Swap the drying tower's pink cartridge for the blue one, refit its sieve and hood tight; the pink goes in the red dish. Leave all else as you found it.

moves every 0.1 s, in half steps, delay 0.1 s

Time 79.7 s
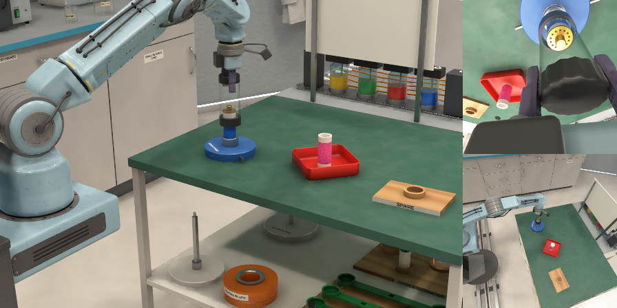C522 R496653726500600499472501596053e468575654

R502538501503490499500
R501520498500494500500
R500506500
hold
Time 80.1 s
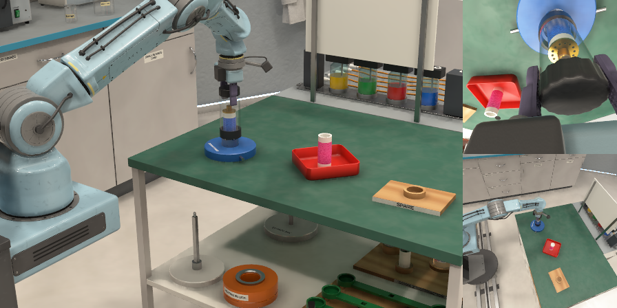C522 R497660726500600500465500594053e470579654

R500500500
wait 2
R500502500
R497504501
R497508501
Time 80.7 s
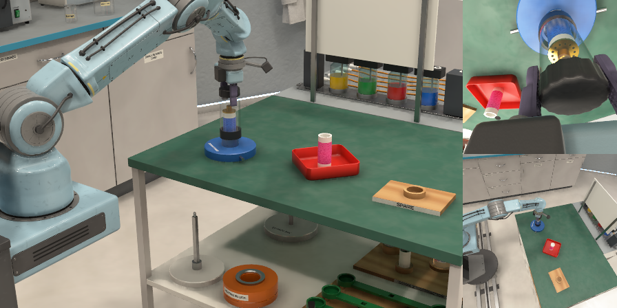C522 R497660726500600500465500594053e470580655

R497512501
R497518501
R497518501
R500514500
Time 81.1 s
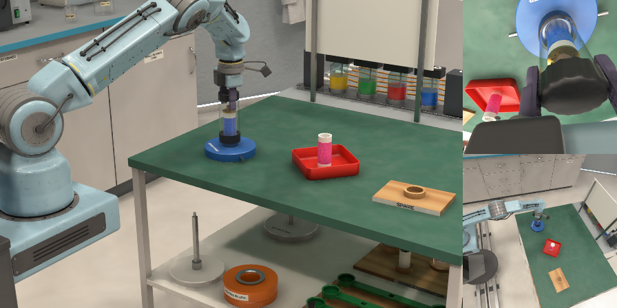C522 R496663726500600500465500594053e470581655

R500508500
hold
hold
R496504498500516500500
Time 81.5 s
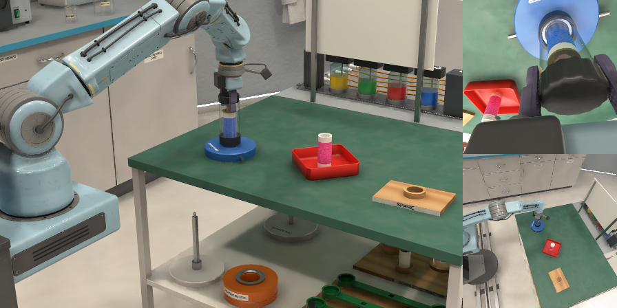C522 R496664726500600500466500594053e471582655

R490504498500538500500
R483506499500568500500e469476517
R478506500500592500500e444464535
R477504503500602500500e447470534
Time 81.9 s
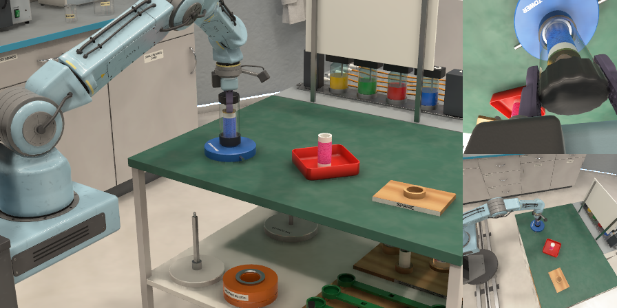C522 R494664726500600500502500600053e468579657

R477504508500602500500
R480504511500604500500
R481504514500608500500
R486504518500608500500
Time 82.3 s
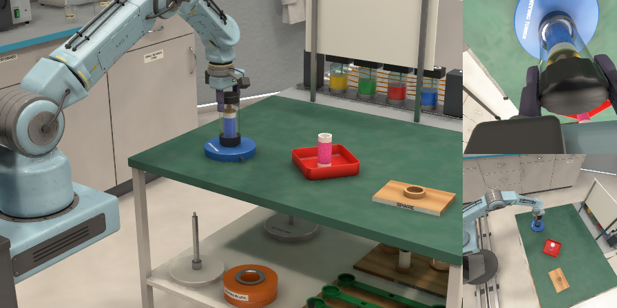C522 R489664728500600500571500570053e458575663

R490504519500610500500
R493504521500612500500
R497504523500616500500
R504504521500620500500
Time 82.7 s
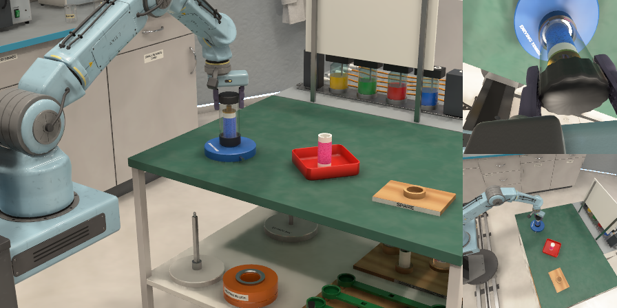C522 R488665733500600500600500496053e451576670

R509504519500618500500
R513504516500622500500
R516504513500622500500
R518504508500620500500
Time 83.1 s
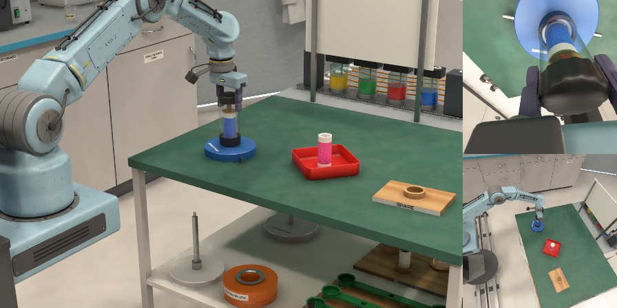C522 R491665738500600500561500421053e447581676

R520504504500620500500
R522504499500622500500
R520504493500620500500
R518504488500622500500
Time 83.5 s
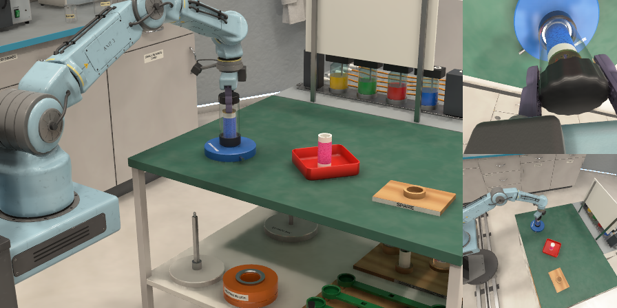C522 R496665739500600500479500402053e445588680

R516504483500622500500
R511504479500622500500
R508504477500618500500
R502504475500618500500
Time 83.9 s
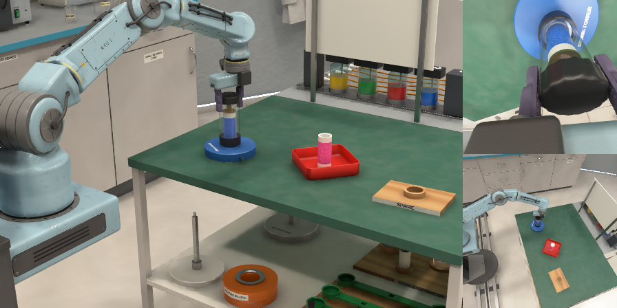C522 R501665735500600500411500455053e444590682

R498504475500618500500
R491504475500616500500
R486504477500616500500
R483504480500616500500
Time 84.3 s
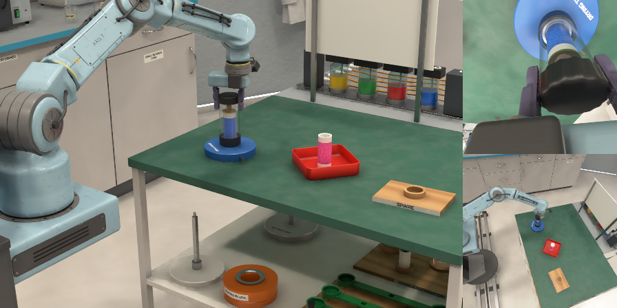C522 R501665729500600500408500539053e439589684

R478504484500612500500
R481504490500596500500
R483504493500570500500
R490504498500540500500
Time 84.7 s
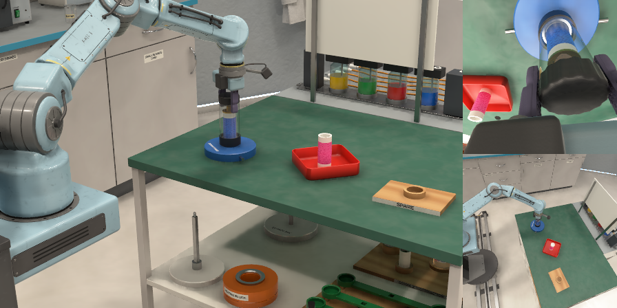C522 R497665726500600500461500592053e430589687

hold
R498504499500504500500
hold
hold
R498504499500500500514
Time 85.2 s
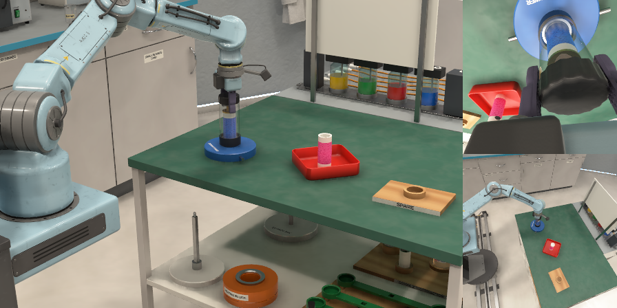C522 R496665726500600500472500596053e428589688

hold
R499502502
hold
R502500501500498500500
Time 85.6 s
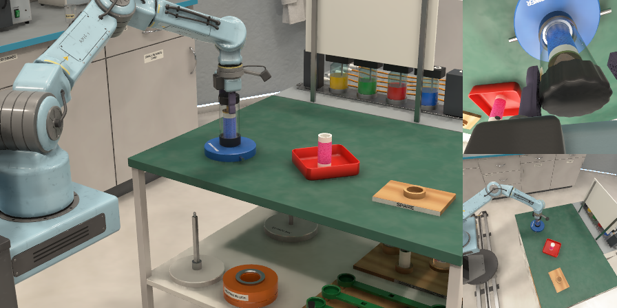C522 R496665726500600500472500596068e428589689

R503500497500492500500
R509500495500474500500
R518500499500446500500
R523500508500420500500
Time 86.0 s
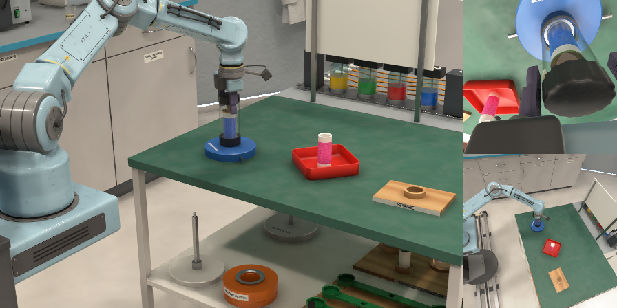C522 R498665725500600500458500591068e429589688

R523500516500402500500
R518500525500390500500
R515500530500384500500
R508500532498386499500
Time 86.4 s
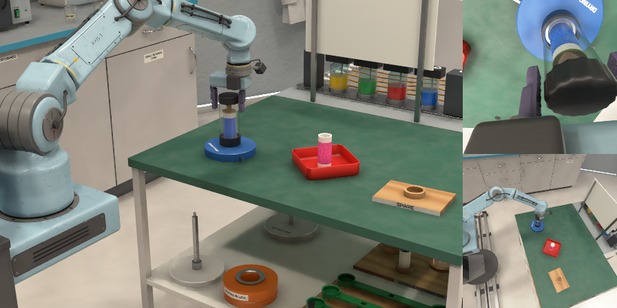C522 R502665729500600500407500537068e438588684

R501500533498386499500
R492500534500384500500
R487498531500382500500
R480498526500384500500
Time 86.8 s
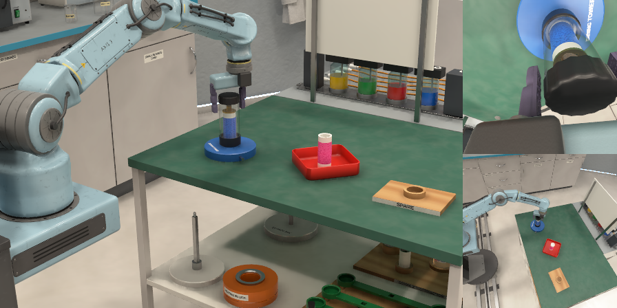C522 R502665736500600500412500453068e445592682

R474500521499384502500
R470500515500384500500
R467498510500384500500
R466498503498386499500
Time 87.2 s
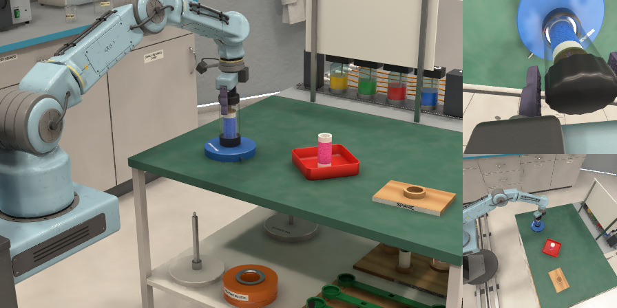C522 R496665740500600500479500402068e446590681

R467500495498386499500
R469500487500384500500
R471500481500384500500
R477500477500384500500
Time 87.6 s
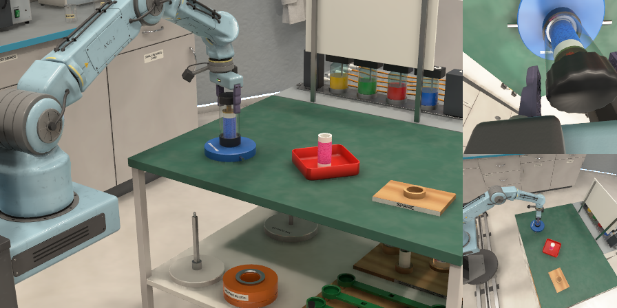C522 R489665739500600500561500421068e446584678

R482498471500384500500
R490498467500386500500
R495500465498384499500
R503500467498388499500
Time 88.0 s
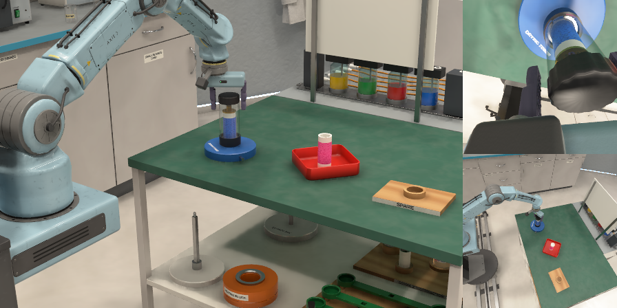C522 R486665733500600500600500497068e449576671

R511500470500388500500
R518500473500388500500
R521500476499394502500
R523500482499398502500
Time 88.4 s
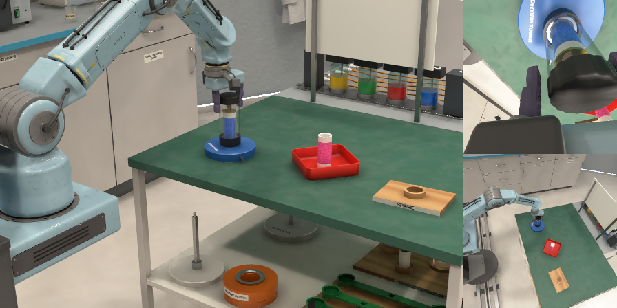C522 R488665727500600500569500572068e456573664

R528500486500398500500
R530500491500398500500
R526500500500408500500
R522502509500418500500
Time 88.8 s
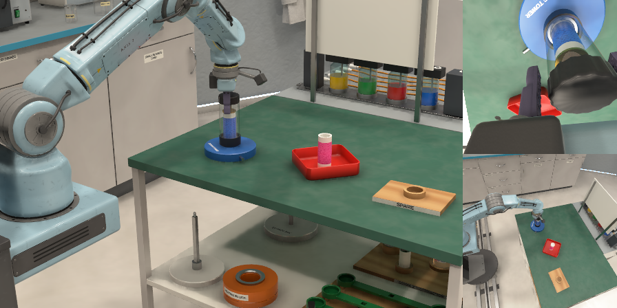C522 R494665724500600500501500600068e463575658

R514500513500444500500
R506500511500472500460
R499500506500490500460
R499500502500498500460
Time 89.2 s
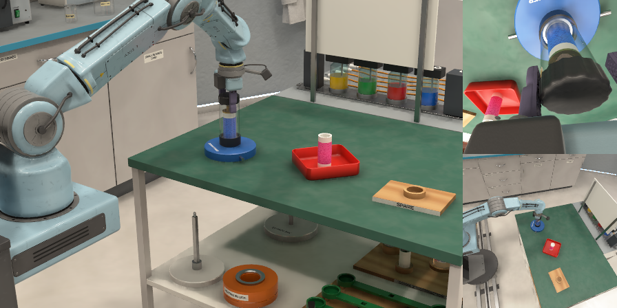C522 R496665726500600500466500594061e466579658

R499500502500500500460
R499500502500500500490
R500500500500500500490
R500500500500500500490
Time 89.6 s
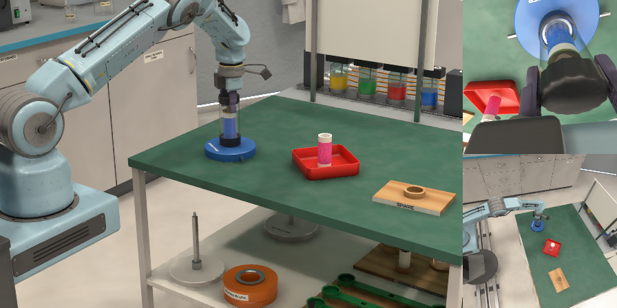C522 R496665726500600500465500594053e466580658

R497500501500514500500
R492500499500532500500
R486500498500558500500e474480515
R480500500500584500500e463476521
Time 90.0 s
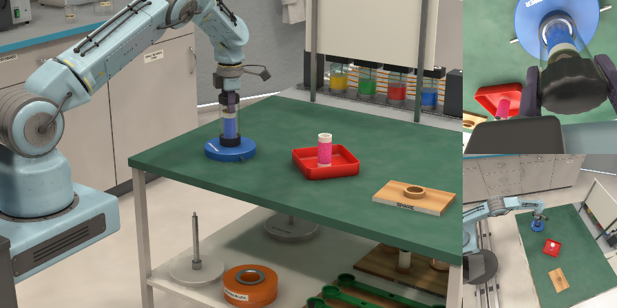C522 R495665726500600500482500598053e466579659

R479500504500600500500
R477500508500606500500
R480500511500604500500
R482500516500608500500
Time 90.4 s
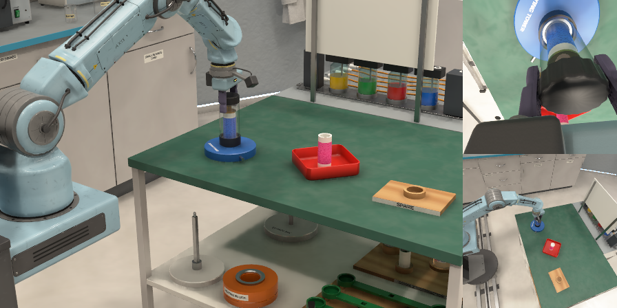C522 R491665727500600500553500585053e458575663

R485500520500612500500
R489500521500616500500
R494500524500618500500
R499500523500618500500
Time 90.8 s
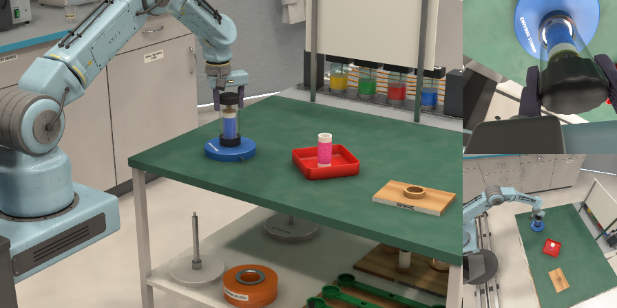C522 R488665732500600500599500517053e451575669

R503500523500618500500
R508500521500620500500
R514500517500616500500
R518500514500618500500
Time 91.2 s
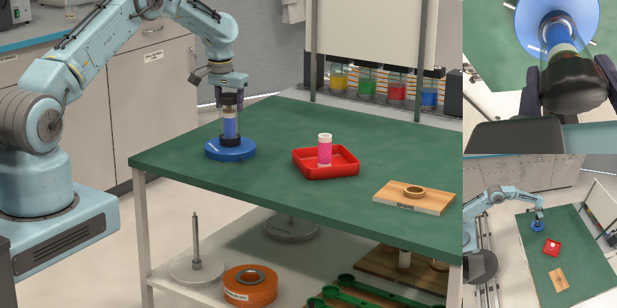C522 R490665737500600500576500435053e446580676

R520500509500618500500
R523500503500620500500
R522500499500618500500
R520500493500618500500
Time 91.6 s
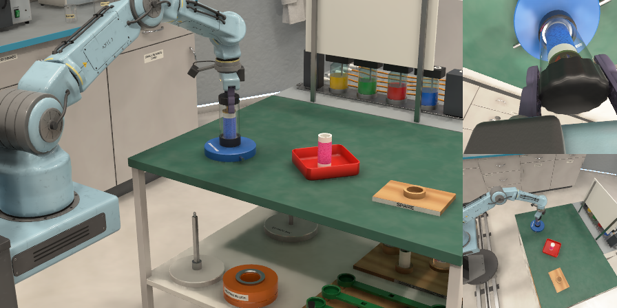C522 R495665739500600500499500400053e444587681

R520500489500618500500
R518500484500618500500
R513500479500618500500
R508500477500618500500
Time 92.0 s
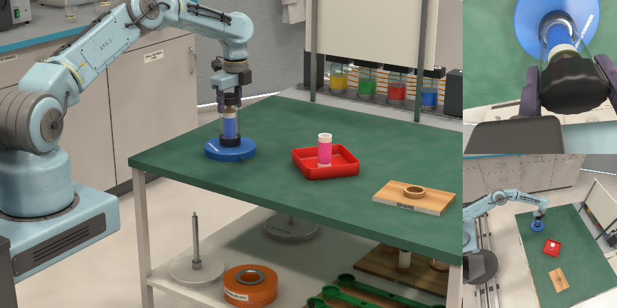C522 R500665736500600500422500437053e443591683

R504500476500616500500
R498500475500618500500
R493500475500618500500e462500518
R488500477500614500500
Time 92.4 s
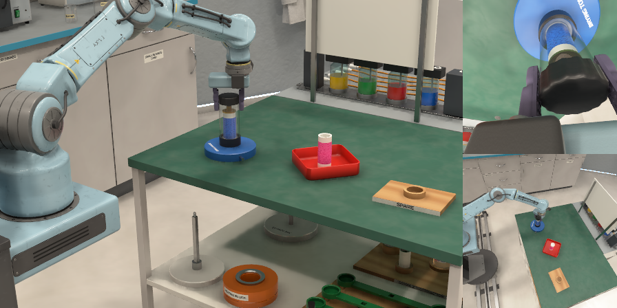C522 R501665731500600500402500519053e439590684

R483500480500616500500
R481500483499612502500
R481500490499596502500
R485500494499568502500
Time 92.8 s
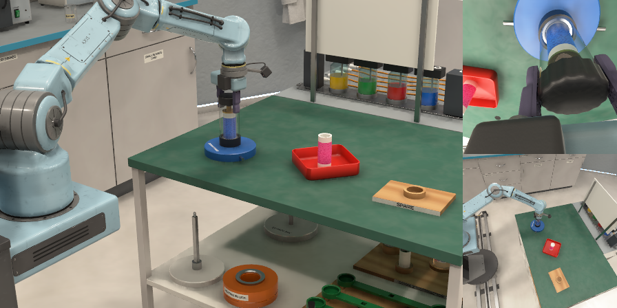C522 R498665726500600500448500586053e430591689

R490500498499540502500
R496500500499518502500
hold
hold
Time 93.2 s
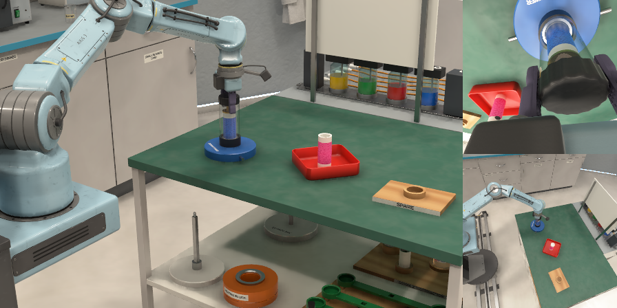C522 R497665726500600500472500596053e426592690

R500500500499500502514
hold
hold
hold
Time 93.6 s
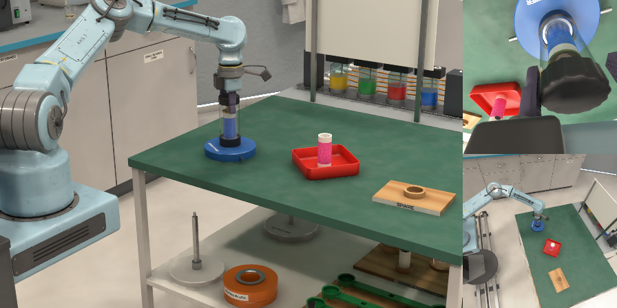C522 R497665726500600500472500596068e426592690

R500500500500496500500
R503500497500490500500
R509500495500474500500
R519500497500446500500
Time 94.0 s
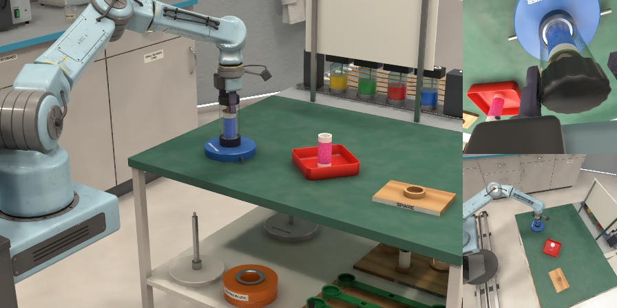C522 R497665725500600500467500595068e427592690

R522502505500418500500
R522500516500398500500
R519500526500388500500
R515500530500384500500
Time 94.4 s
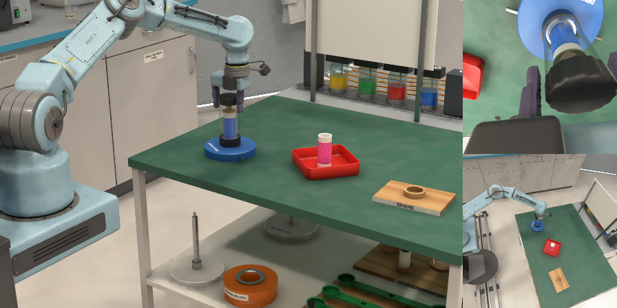C522 R501665728500600500417500556068e434590687

R508502532498384499500
R499500532498386499500
R492500534499386502500
R487500531499384502500
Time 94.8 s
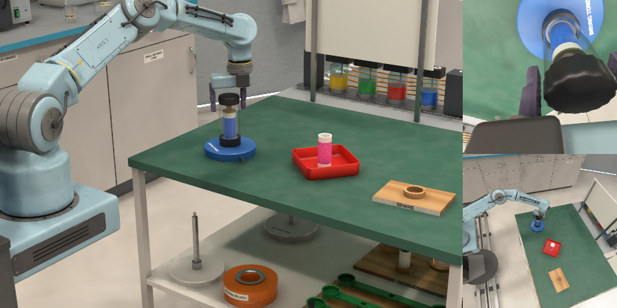C522 R502665735500600500404500473068e442592684

R480500526500384500500
R474500521500384500500
R470498515500384500500
R467500510500386500500
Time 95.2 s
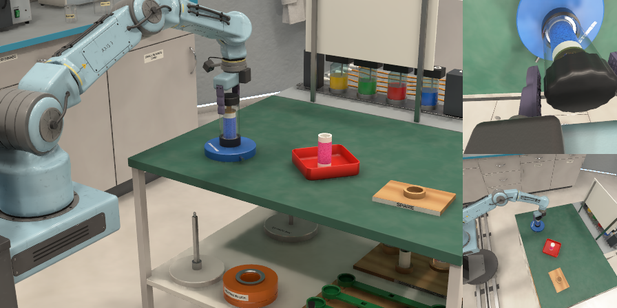C522 R498665740500600500459500409068e445592683

R466500503500388500500
R467500495500386500500
R471500487500384500500
R472500479500384500500
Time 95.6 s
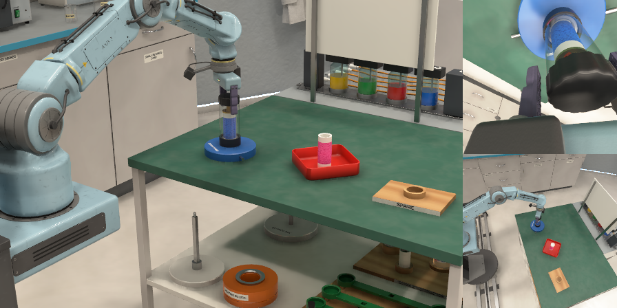C522 R491665740500600500543500410068e444586681

R476500475498386499500
R482498471498384499500
R489498469500382500500
R497500466500386500500
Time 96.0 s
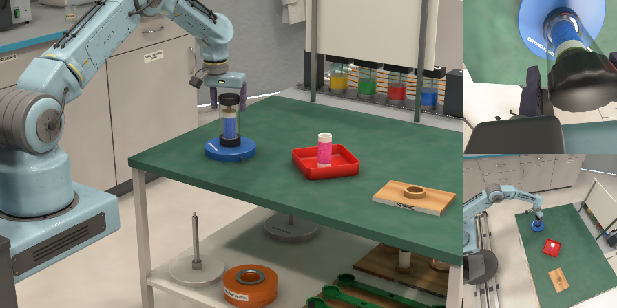C522 R486665735500600500597500475068e446578675

R503500467500388500500
R511500470500388500500
R516500472500390500500
R522502474500392500500
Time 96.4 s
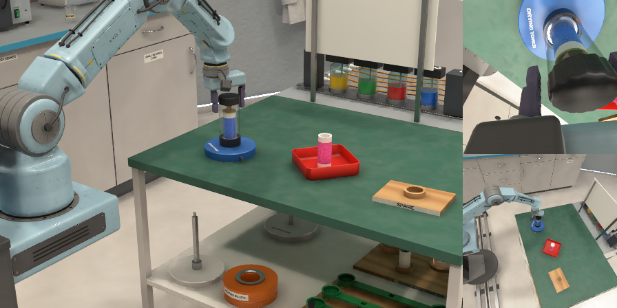C522 R487665728500600500583500556068e452573667

R526500481500394500500
R527500488500398500500
R529500493500400500500
R526500500500408500500
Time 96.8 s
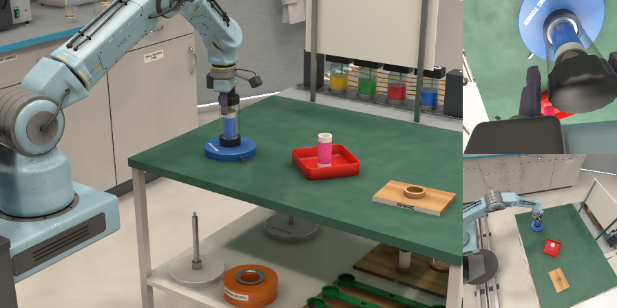C522 R492665724500600500518500598068e460574661

R523500508500420500500
R512502512498444499500
R504500510498472499460
R499500508499490502460
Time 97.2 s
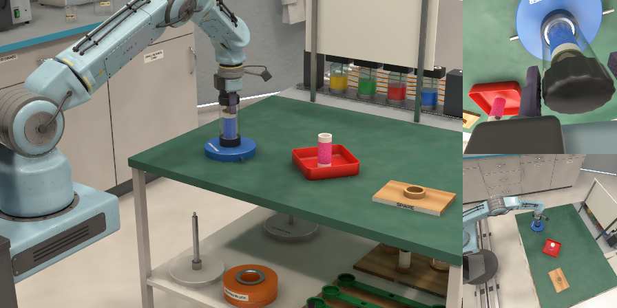C522 R496665726501600500468500595067e465578659

R501500503499498502460
R501500503500500500460
R501500503500500500490
R501500503500502500490
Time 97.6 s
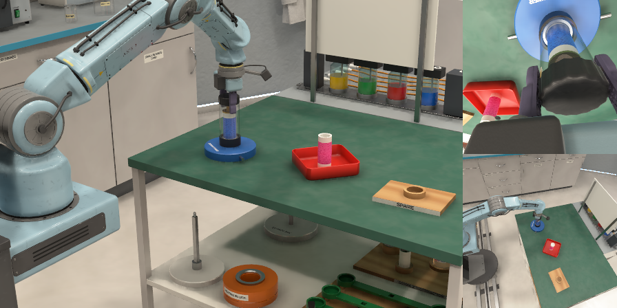C522 R496665726500600500465500594054e465579659

R499500502501502498490
R497500501501514498500
R494500499500532500500
R487500499501560498500
